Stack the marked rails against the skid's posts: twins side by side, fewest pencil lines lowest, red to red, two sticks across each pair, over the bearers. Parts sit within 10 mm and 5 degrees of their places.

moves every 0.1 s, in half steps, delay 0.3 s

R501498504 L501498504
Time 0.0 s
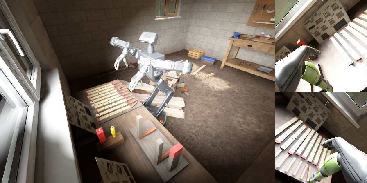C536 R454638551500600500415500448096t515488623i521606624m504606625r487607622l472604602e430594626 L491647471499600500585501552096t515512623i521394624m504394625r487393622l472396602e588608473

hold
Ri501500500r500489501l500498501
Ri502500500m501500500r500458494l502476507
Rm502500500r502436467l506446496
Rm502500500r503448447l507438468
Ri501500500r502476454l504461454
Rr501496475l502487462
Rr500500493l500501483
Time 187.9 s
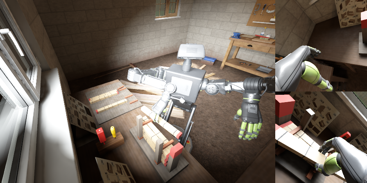C536 R531661392500600499421500439030t514525624i523569625m506569625r490542556l478542551e488611456 L622633351500600500532500595096t515512623i521394624m504394625r487393622l472396602e696607405

hold
hold
hold
hold
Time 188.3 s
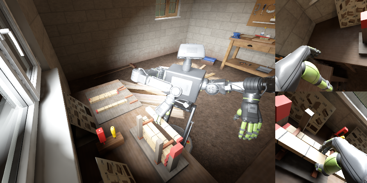C536 R534663389500600499414500448030t514525624i523569625m506570625r490543556l478542551e495609450 L622633352500600500532500595096t515512623i521394624m504394625r487393622l472396602e696607405

hold
hold
R498496505
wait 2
R500498504
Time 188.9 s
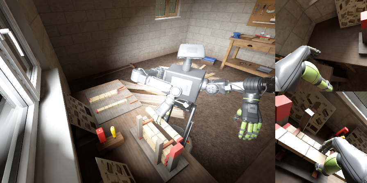C536 R534663389500600499415500448030t514525624i523569625m506570625r490543556l478542551e495609450 L622633352500600500532500595096t515512623i521394624m504394625r487393622l472396602e696607405

hold
R492498497500502500500
R477500483
R463502469
R452504463
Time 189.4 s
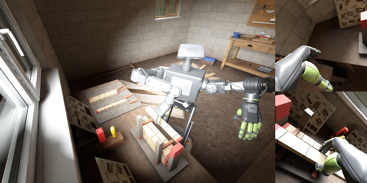C536 R534663389500600499415500448030t514525624i523569625m506570625r490543556l478542551e495609451 L622633352500600500532500595096t515512623i521394624m504394625r487393622l472396602e696607405

R450506459
R451510461
R463514469
R477516483
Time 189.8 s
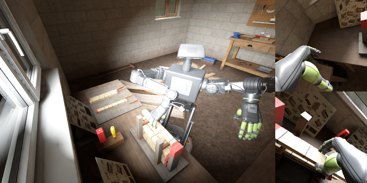C536 R525664382500600500414500449030t514525624i523569625m506570625r490543556l478542551e494611451 L622633351500600500532500595096t515512623i521394624m504394625r487393622l472396602e696607405

R489516494e501506497
R496516500e501504497
R499512503
hold
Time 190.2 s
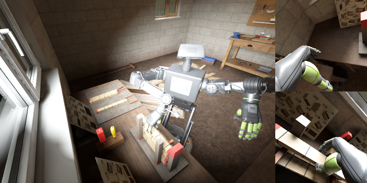C536 R518668375500600500414500449030t514525624i523569625m506570625r490543556l478542551e493615450 L622633351500600500532500595096t515512623i521394624m504394625r487393622l472396602e696607405

hold
hold
hold
Rt502523493i499489497m500489496
Rt500502500i500499500m500499500
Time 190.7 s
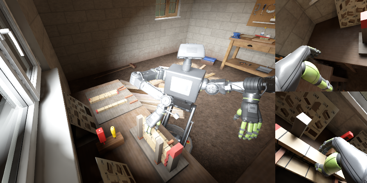C536 R518670375500600499414500449030t514525624i523570625m506570625r490543556l478542551e493616450 L622633352500600500532500595096t515512623i521394624m504394625r487393622l472396602e696607405

Rt500498500i500502500m500502500
Rt500496500i500504500m500504500
Rt500492500i500507500m500507500r500499502l500499501
Rt501493500i500507500l500499504
Rt501496500i500502500m500502500r500498506l500499503
R500492504t501500500r500499504l501499505
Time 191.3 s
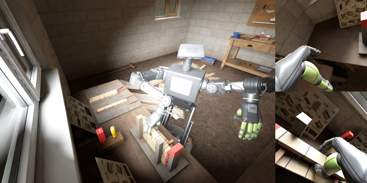C536 R518670375500600499414500449036t514521624i524573625m506573625r490543556l478542551e493616450 L622633352500600500532500595096t515512623i521394624m504394625r487393622l472396602e696607405

R499474503l500500503
R502456506r500500502l500500503
R514456520t500501500r500500502l500500502
R530466540
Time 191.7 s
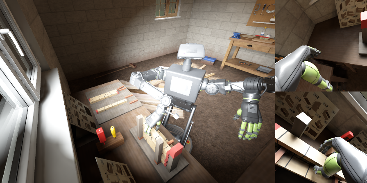C536 R518669375500600499414500449045t515516624i524576625m506577626r490541561l479540555e493616450 L622633352500600500532500595096t515512623i521394624m504394625r487393622l472396602e696607405

R539472562r500500502l500500501e496474517
R536474578499502498500r500500502l500500501e490474523
R501464587e471470547
R459456588r500499501e458456576
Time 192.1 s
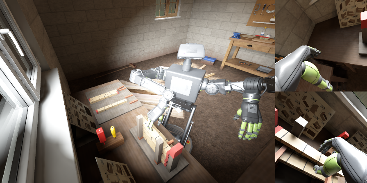C536 R523661381500600499414500449044t515517624i524576625m506576626r490541563l478540558e493612451 L622633352500600500532500595096t515512623i521394624m504394625r487393622l472396602e696607405

R428454585r500499501l501499501e450462594
R413460580502502499500e446484600
R405476577502508499500e447506597
R400492574502514499500e453520595
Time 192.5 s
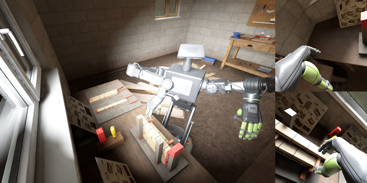C536 R520653398500600498414499449044t515517624i524576625m506576626r490540565l478540559e486604462 L622633352499600500532500595096t515512623i521394624m504394625r487393622l472396602e696607405

R399510571502518499500e458528593
R395522568500520500500e464536591
R396530565500522500500e472540583
R398536563501524502500e478542577
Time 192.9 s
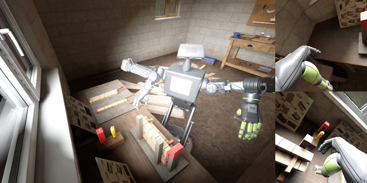C536 R499650414501600499410500456044t515517624i524576625m506576626r490540566l479539560e475604484 L622633352500600500532500595096t515512623i521394624m504394625r487393622l472396602e696607405

R399542560501526502500e485540572
R400546557500526500500
R402548559500526500500
R402548563501528502500
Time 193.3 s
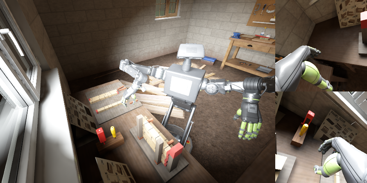C536 R476657428501600499404500472044t515517624i524576625m506576626r490540566l479539560e468613503 L622633352500600500532500595096t515512623i521394624m504394625r487393622l472396602e696607405

R403546567501528502500
R409544571500528500500
R414542578500530500500
R418540583500532500500
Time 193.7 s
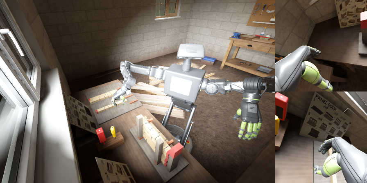C536 R454668440501600499400501492044t515517624i524576625m506576626r490540566l479539560e466622518 L622633352500600500532500595096t515512623i521394624m504394625r487393622l472396602e696607405

R421538590499532503500
R427534594499532503500
R432532597500532500500
R436530601500532500500
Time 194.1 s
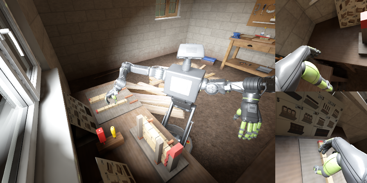C536 R435677457501600498401501515044t515517624i524576625m506576626r490540566l479539560e468630530 L622633352500600500532500595096t515512623i521394624m504394625r487393622l472396602e696607405

R440528606501532502500
R445526609501534502500
R450524609500534500500
R450524611500534500500
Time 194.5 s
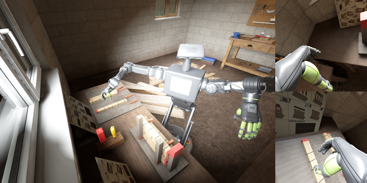C536 R418686482501600498409501541044t515517624i524576625m506576626r490540566l479539560e473635543 L622633352500600500532500595096t515512623i521394624m504394625r487393622l472396602e696607405

R452522610500534500500
R452522610501532502500
R452524610503532501500
R453526608502534499500
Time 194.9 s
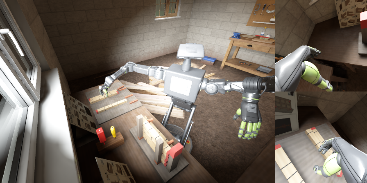C536 R408691503501600498420502560044t515517624i524576625m506576626r490540566l479539560e476637548 L622633352500600500532500595096t515512623i521394624m504394625r487393622l472396602e696607405

R459528590500530500500
R469530570501526502500
R483528539501518502500
R494524513501510502500
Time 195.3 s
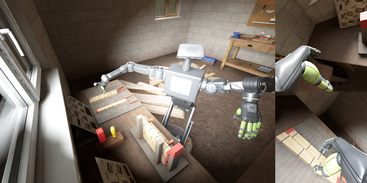C536 R396698528501600497440503580044t515517624i524576625m506576626r490540566l479539560e476638549 L622632352500600500532500595096t515512623i521394624m504394625r487393622l472396602e696607405

R501512502501506502500
hold
hold
R502498499
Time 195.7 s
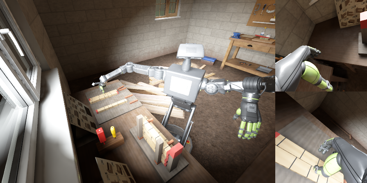C536 R393703534500600497447502585044t515517624i524576625m506576626r490540566l479539560e475638547 L621632352500600500532500595096t515512623i521394624m504394625r487393622l472396602e696607405

R507498502
R530500510499500498500
R557500519497500497500
R585502532497500497500
R606504541495500498500
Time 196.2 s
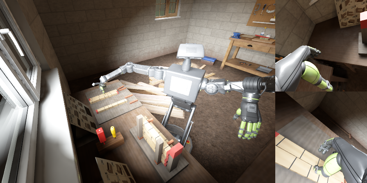C536 R394704534500600498448502585044t515517624i524576625m506576626r490540566l479539560e475638547 L622633352500600500532500595096t515512623i521394624m504394625r487393622l472396602e696607405

R615504544494500496500
R615504544494500496500e595508580
R607504539494500496500
R594506533494500496500
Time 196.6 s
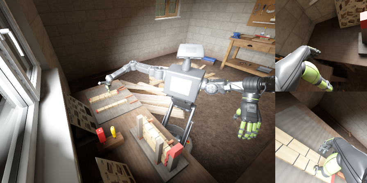C536 R414705542502600495448505585044t515517624i524576625m506576626r490540566l479539560e491638567 L622632352500600500532500595096t515512623i521394624m504394625r487393622l472396602e696607405

R562514521496500495500
R531524509
R511528502
R500524500
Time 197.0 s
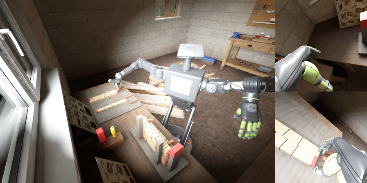C536 R435706550503600491448510585044t515517624i524576625m506576626r490540566l479539560e508639578 L622632352500600500532500595096t515512623i521394624m504394625r487393622l472396602e696607405

R492514495
R483504489
R482500486
R484500487
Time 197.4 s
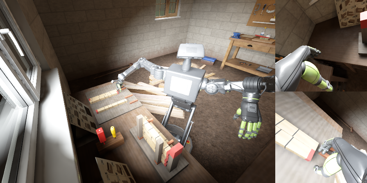C536 R437712551505599491448511585044t515517624i524576625m506576625r490540566l479539560e507639577 L622632352500600500532500595096t515512623i521394624m504394625r487393622l472396602e696607405

R493500481
R504498477e497506499
R512498474
R514498475
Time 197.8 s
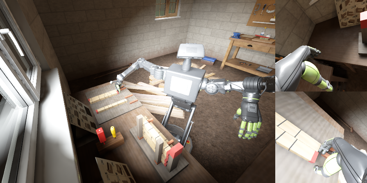C536 R434712549505599491449511585043t515517624i523576625m506576625r490540566l479539560e504639576 L622632352500600500532500595096t515512623i521394624m504394625r487393622l472396602e696607405

R512496476
R509494479i501499500
R502480489
R494464496i500498500
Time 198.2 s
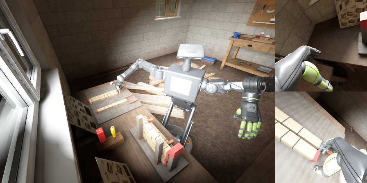C536 R436712543505599490448511585044t515517624i524577625m506576625r490540566l479539560e503640575 L622632352500600500532500595096t515512623i521394624m504394625r487393622l472396602e696607405

R475468497i500499500
R452482493503500501500
R424490486505500502500
R401494482506500504500
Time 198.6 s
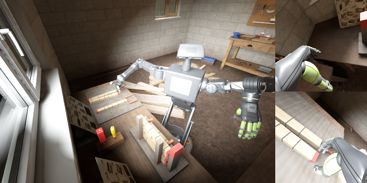C536 R437708541505599490448511585043t515517624i524576625m506576625r490540566l479539560e503640575 L622632352500600500532500595096t515512623i521394624m504394625r487393622l472396602e696607405

R392496479506500504500
R392496479506500504500
R396494480506500504500
R407494482506500504500
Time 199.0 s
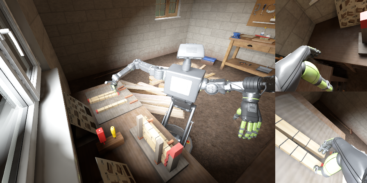C536 R421705539503600493448508585043t515517624i524575625m506576625r490540566l479539560e492639567 L622632352500600500532500595096t515512623i521394624m504394625r487393622l472396602e696607405

R431494488504500505500
R457496493
R480496497
hold
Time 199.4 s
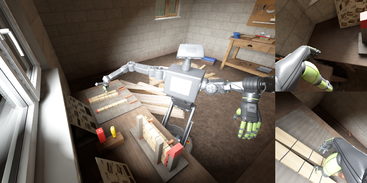C536 R399705535502600496448504585043t515517624i524575625m506576625r490540566l479539560e478638551 L622632352500600500532500595096t515512623i521394624m504394625r487393622l472396602e696607405

hold
R503498501503500501500
hold
hold
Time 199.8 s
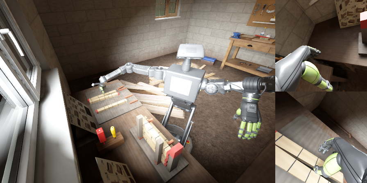C536 R393704534501600497448503585043t515517624i524575625m506576625r490540566l479539560e474638545 L622632352500600500532500595096t515512623i521394624m504394625r487393622l472396602e696607405

hold
hold
hold
R503496497
hold
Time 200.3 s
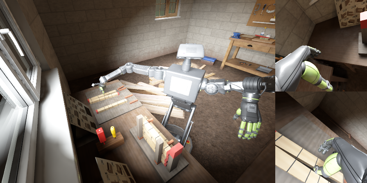C536 R393705534500600498448502585043t515517624i524575625m506576625r490540566l479539560e474638545 L622633352500600500532500595096t515512623i521394624m504394625r487393622l472396602e696607405

hold
R502498499
hold
R498508501
R495528504
R495534504
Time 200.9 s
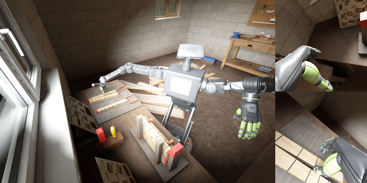C536 R393704534500600498448502585043t515517624i524575625m506576625r490540566l479539560e474638545 L622633352500600500532500595096t515512623i521394624m504394625r487393622l472396602e696607405

R496526501
R498514501498502501500
R501508502
R500506504500500500500
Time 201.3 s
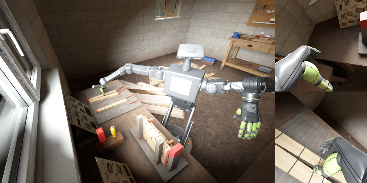C536 R392710534500600498448502585043t515517624i524575625m506576625r490540566l479539560e473639543 L622633352500600500532500595096t515512623i521394624m504394625r487393622l472396602e696607405

R498512507
R498514505
hold
Rt501502500
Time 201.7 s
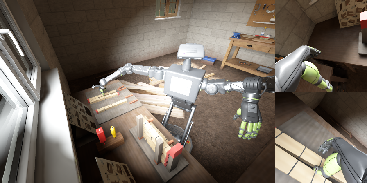C536 R392713535501600497449503586044t515517624i524575625m506576625r490540566l479539560e472639542 L622633352500600500532500595096t515512623i521394624m504394625r487393622l472396602e696607405

R503496501
hold
hold
R500498500t500500501i499494500m500494500
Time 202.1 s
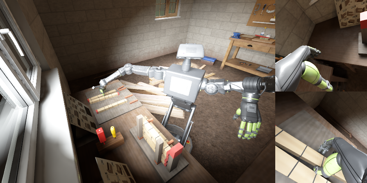C536 R391714535501600497449502586043t515517624i524575625m506576625r490540566l479539560e472640541 L621632352500600500532500595096t515512623i521394624m504394625r487393622l472396602e696607405

R500500500t499500500i499488500m500488500
Rm500488500
Rt500513498i500497499m500497498r500500499l500500499
Rt502529493i499492497m500493496r500500497l500500498
Rt504543485i498486494m499487493l501500497
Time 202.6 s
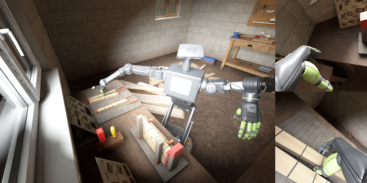C536 R391714535501600498449502586038t515517625i524570626m506571626r490540566l479539560e472640541 L622633352500600500532500595096t515512623i521394624m504394625r487393622l472396602e696607405

Rt505541484i497480493m499481492r500500497
R502490499t505540484i497478492m499479491r500500497l501501497
R502464499r500500497
R504434499r500500497l500500498
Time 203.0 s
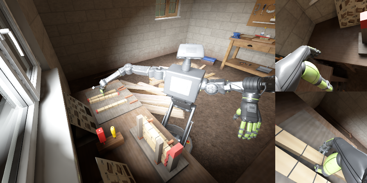C536 R391715535501600498449502586030t515523624i524568625m506569625r490540564l479539558e472640541 L621633352500600500532500595096t515512623i521394624m504394625r487393622l472396602e696607405

R508416493500496500500r500500497l500500498
R515418484500488500500
R531428469500474500500t504541483r500501498l500501498
R546438452500460500500
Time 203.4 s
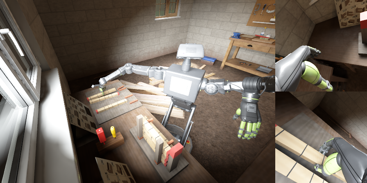C536 R391705535501600498448502586030t515523624i523568625m506568625r491540560l479540554e474638545 L621632352500600500532500595096t515512623i521394624m504394625r487393622l472396602e696607405

R556438440500450500500e540512553 Le499500498
R562434433498444501500m499481492r499501499l500501499
R564434431498442501500t504540484
R566436432500444500500
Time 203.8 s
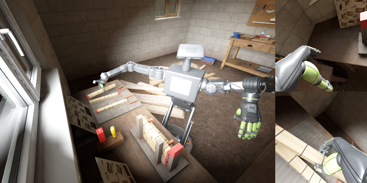C536 R397692529501600498434502575030t515523624i523568625m506568625r491540558l479540552e479638553 L621633352500600500532500595096t515512623i521394624m504394625r487393622l472396602e696607405

R565434430499442498500t503539484i499479493r500501499l500501499
R565434428499442498500
R566434426499442498500
R571434422499442498500i497480493m500482492r500501499
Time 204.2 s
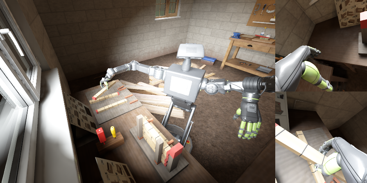C536 R411678515500600498409500541030t515523624i522568625m505568625r490541557l478541552e486640561 L622632352500600500532500595096t515512623i521394624m504394625r487393622l472396602e696607405

R578436417499446498500t504538485i497481493e490504491
R582440411498450501500e479500478
R584446410497454499500
R587452407499458498500m499482493
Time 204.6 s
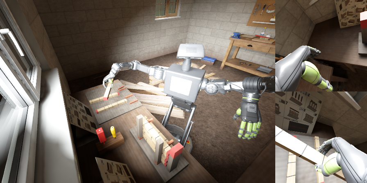C536 R425665500500600499400500499030t514523624i524567625m506568625r490542556l478542551e487641563 L622632352500600500532500595096t515512623i521394624m504394625r487393622l472396602e696607405

R587458407499466498500
R588466406499472498500t504537486
R590474406499478498500
R590478406499484498500
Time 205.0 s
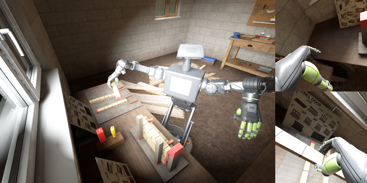C536 R443653481500600499406499465030t514523624i524567625m506568625r490543556l478542551e482639557 L622632352500600500532500595096t515512623i521394624m504394625r487393622l472396602e696607405

R590484406500490500500e459452409
R593490407
R593494407
R593496407
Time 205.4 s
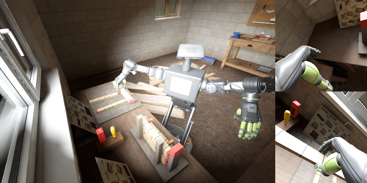C536 R463647462500600499414500450030t514523624i524567625m506568625r490543556l478542551e473632543 L622633352500600500532500595096t515512623i521394624m504394625r487393622l472396602e696607405

R592496409e493450370
R594496409e512430375
R592496409e531420384
R592496409e546420386
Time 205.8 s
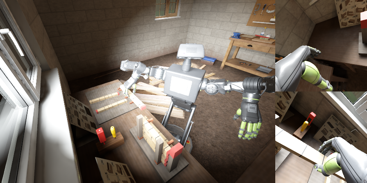C536 R483646441500600499415500448030t514523624i524567625m506568625r490543556l478542551e466621517 L622633352500600500532500595096t515512623i521394624m504394625r487393622l472396602e696607405

R592502411e555434387
R592508411e561458385
R591516412e564482386
R590528416e568496391
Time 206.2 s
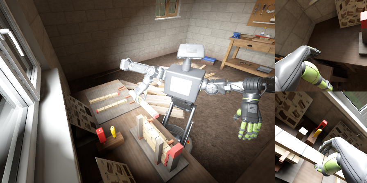C536 R503646421500600500414500448030t514523624i524567625m506568625r490543556l478542551e473605491 L622633352500600500532500595096t515512623i521394624m504394625r487393622l472396602e696607405

R581546426
R566558443
R546554463
R525540482t505537486m500483493
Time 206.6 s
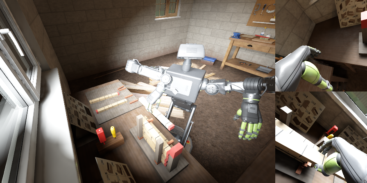C536 R524651401500600500414501448030t514523624i524567625m506568625r490543556l478542551e487599466 L622633351500600500532500595096t515512623i521394624m504394625r487393622l472396602e696607405

R507520497
R501504504
hold
hold
